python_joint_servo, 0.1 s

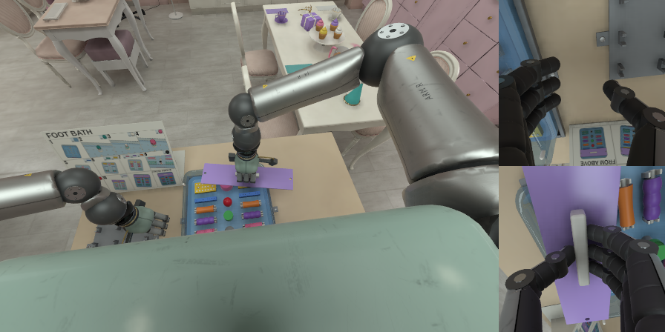R joints 90 15 -112 110 -70 -7 15, 407 -36 161, -1 0 -100, -98 20 1, 8, tips 0 -14 144, 23 12 146, 0 12 147, -23 12 146. L joints 84 72 -124 137 -62 -29 46, 269 312 118, -1 0 -100, 20 98 0, 47, tips 0 33 145, 23 -31 146, 0 -32 147, -23 -31 146. Torso joints 848. Base. Camera 119 -6 775, 46 -6 -88, -12 -99 0
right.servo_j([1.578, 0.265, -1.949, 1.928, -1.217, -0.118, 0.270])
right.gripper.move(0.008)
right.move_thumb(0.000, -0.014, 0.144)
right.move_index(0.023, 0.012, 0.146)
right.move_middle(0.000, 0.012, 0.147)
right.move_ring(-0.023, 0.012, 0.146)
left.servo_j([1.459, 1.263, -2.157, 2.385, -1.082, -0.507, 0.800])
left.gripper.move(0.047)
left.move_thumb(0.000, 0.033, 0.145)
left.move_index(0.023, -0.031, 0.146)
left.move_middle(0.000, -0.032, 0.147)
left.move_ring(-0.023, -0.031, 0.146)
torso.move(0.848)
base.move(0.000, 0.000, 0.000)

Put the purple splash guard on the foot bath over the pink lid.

right.servo_j([1.570, 0.132, -1.930, 1.807, -1.217, -0.083, 0.168])
right.gripper.move(0.000)
right.move_thumb(0.000, 0.009, 0.132)
right.move_index(0.023, -0.001, 0.141)
right.move_middle(0.000, -0.001, 0.141)
right.move_ring(-0.023, -0.001, 0.141)
left.servo_j([1.460, 1.261, -2.156, 2.386, -1.084, -0.506, 0.805])
left.move_middle(0.000, -0.032, 0.146)
